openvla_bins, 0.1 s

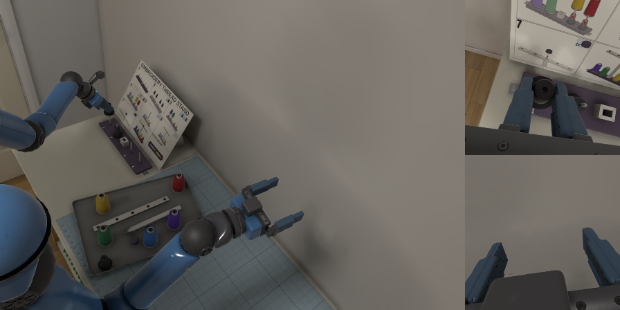R 123 104 865, 87 -32 37, 48 70 -53, 94. L -525 -202 1544, 27 29 92, 69 61 -39, 25. Base. Camera 1198, 17 -66 -73

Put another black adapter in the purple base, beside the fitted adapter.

128 128 128 128 128 128 255 128 130 130 128 128 128 47 128 128 128
